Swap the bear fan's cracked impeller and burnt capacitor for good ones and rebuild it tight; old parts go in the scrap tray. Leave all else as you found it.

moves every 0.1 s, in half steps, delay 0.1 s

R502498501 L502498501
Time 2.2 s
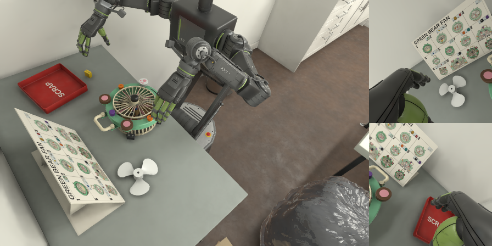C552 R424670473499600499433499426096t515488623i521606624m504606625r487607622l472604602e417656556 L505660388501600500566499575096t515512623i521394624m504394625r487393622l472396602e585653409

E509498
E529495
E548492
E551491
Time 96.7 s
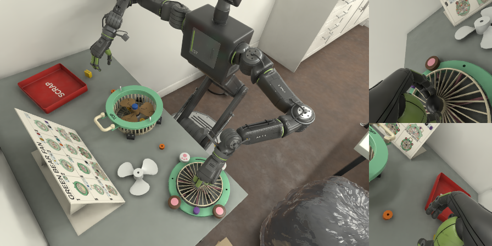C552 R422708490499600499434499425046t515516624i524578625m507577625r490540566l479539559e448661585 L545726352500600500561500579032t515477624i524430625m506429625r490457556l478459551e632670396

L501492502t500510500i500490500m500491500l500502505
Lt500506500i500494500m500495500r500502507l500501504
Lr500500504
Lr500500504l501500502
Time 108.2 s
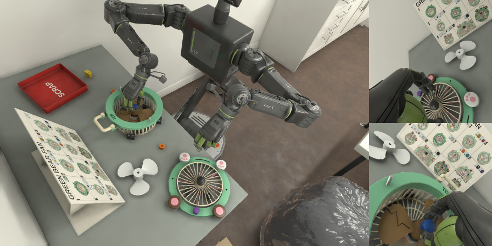C552 R469716434499600500447500415019t517530624i524564625m506564625r490540560l479540554e438651516 L543692375500600500568500574053t515488624i524419625m506419625r490460566l479461560e634662397

R499500506500422497500e491496543
R499500506502428496500
R500500503500430497500t499524491r500501499l500501498
R500500503500432497500
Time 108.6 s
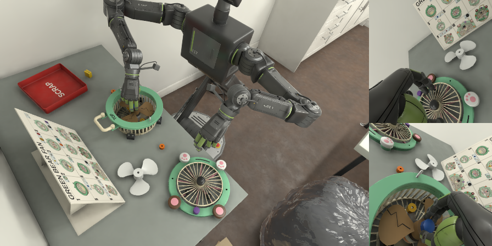C552 R468716434499600500507500400019t517530624i524564625m506564625r490541558l478541552e435651527 L543692375500600500568500574053t515488624i524419625m506419625r490460566l479461560e634662397

R500500503500432497500e496544495
R500498503502428499500t499524491r499501499e498572484
R498498501500418500500e505586468 L500498503
R500498500499410498500e516588446
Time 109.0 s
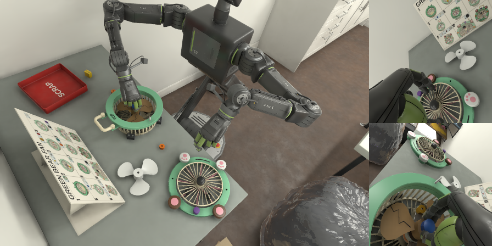C552 R468716435500600500555500416018t516530624i523563625m506564625r490542557l478542551e435660526 L543692375500600500568500574053t515488624i524419625m506419625r490460566l479461560e634662397

R501498502499434498500
R501498502500472500500
hold
hold
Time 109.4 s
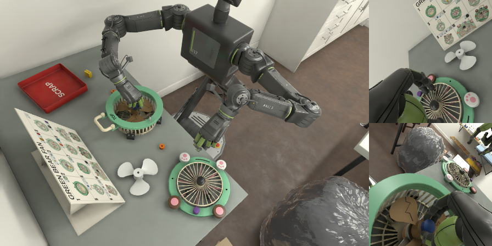C552 R468716435500600500586500449018t515530624i523562625m506564625r490542556l478542551e437671519 L543692375500600500568500574053t515488624i524419625m506419625r490460566l479461560e634662397

R501498502500500500500t500522492i499490497r500501500
R500498500t500510497i499495499m500495499
Rt500499500i500501500m500501500r500499500
Rt500498500i500503500m500503500r500499500
